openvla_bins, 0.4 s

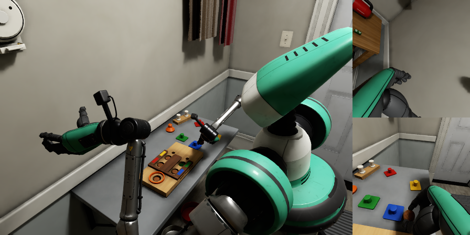R 131 121 1181, -36 56 75, 70 -37 61, 12, tips 15 27 125, 15 64 126, 7 45 63, -10 42 56, -22 42 51. L -299 16 612, -66 -33 68, 69 -62 37, 96, tips 15 12 123, 21 -106 124, 4 -106 125, -13 -107 122, -28 -104 102. Base. Camera 771, -1 -87 -50

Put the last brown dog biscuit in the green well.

82 159 83 127 94 109 0 128 128 128 128 128 128 128 128 128 128 128 128 128 128 128 128 128 128 128 128 128 255 128 128 128 128 128 128 128 128 128 128 128 128 128 128 128 128 128 128
